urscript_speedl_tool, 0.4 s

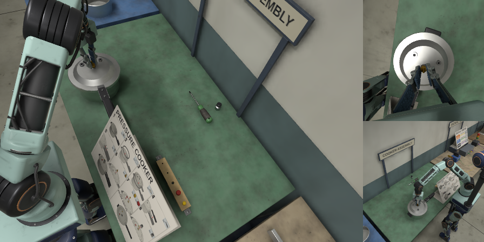R -306 732 687, -1 100 1, 50 0 86, 18. Base. Camera 1767, 9 86 50, 99 -10 0

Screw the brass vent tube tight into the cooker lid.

speedl(in_tool([0.000, 0.004, 0.000, 0.01, -0.01, 2.19]), a=5)
rq_move(255)
set_base([0.000, 0.000, 0.000])
